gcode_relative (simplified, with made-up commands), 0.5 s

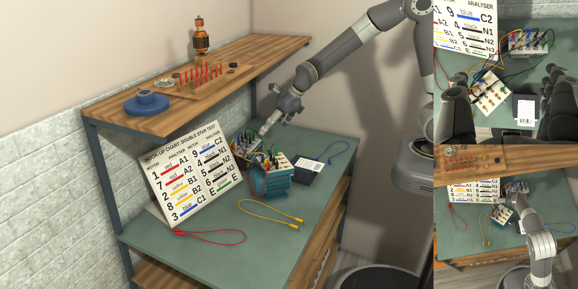R 636 27 278, 50 5 -86, -5 -100 -8, 152, tips 0 -93 176, 30 91 178, 0 91 178, -30 91 178. Base. Camera 160 1200 910, 47 -73 -49, -86 -51 -6

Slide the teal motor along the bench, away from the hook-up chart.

G91 G1 X-33.5 Y22.1 Z-2.2 A-2.7 B3.2 C20.7 S152.3
